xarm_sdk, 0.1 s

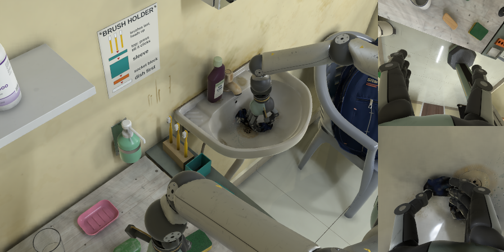R 566 -378 -13, -14 -12 -98, 74 65 -18, 34, tips 0 -27 145, 23 25 146, 0 25 146, -23 25 147. L 460 447 338, 0 0 -100, 0 -100 0, 126, tips 0 76 145, 23 -74 147, 0 -74 147, -23 -74 147. Base. Camera 233 755 1259, 34 -57 -75, -85 -53 1
right.set_servo_cartesian([566.0, -377.7, -12.9, -169.5, 0.1, 131.4])
right.set_gripper_position(228)
right.move_thumb(0.0, -26.6, 144.6)
right.move_index(23.0, 24.9, 146.4)
right.move_middle(0.0, 25.0, 146.3)
right.move_ring(-23.0, 24.9, 146.8)
left.set_servo_cartesian([459.6, 446.6, 338.4, 179.9, 0.1, 0.0])
left.set_gripper_position(850)
left.move_thumb(0.0, 75.7, 144.9)
left.move_index(23.0, -74.1, 146.5)
left.move_middle(0.0, -74.1, 146.5)
left.move_ring(-23.0, -74.1, 146.5)
base.move(0.0, 0.0, 0.0)

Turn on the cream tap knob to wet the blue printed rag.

right.set_servo_cartesian([566.2, -377.9, -13.6, -169.4, 0.0, 131.3])
right.move_thumb(0.0, -26.5, 144.6)
right.move_index(23.0, 25.4, 146.3)
right.move_middle(0.0, 25.4, 146.7)
right.move_ring(-23.0, 25.9, 146.8)
left.set_servo_cartesian([460.0, 446.5, 338.2, 180.0, 0.1, 0.0])
